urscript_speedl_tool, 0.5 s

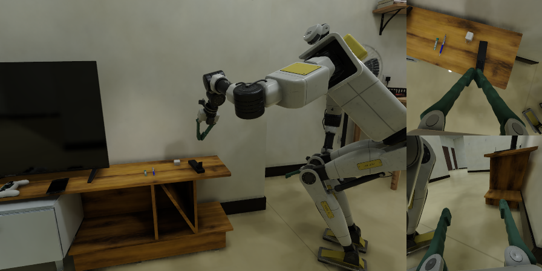R 583 674 1463, -79 12 -61, -62 -7 78, 124. L -23 314 1229, -31 87 37, 91 17 37, 0. Camera 988, -1 24 97, 100 3 0

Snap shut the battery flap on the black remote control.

speedl(in_tool([-0.054, -0.001, 0.008, 0.00, 0.00, -0.02]), a=5) # right
rq_move(0) # right
speedl(in_tool([-0.025, 0.009, 0.046, 0.00, 0.00, 0.00]), a=5) # left
rq_move(255) # left
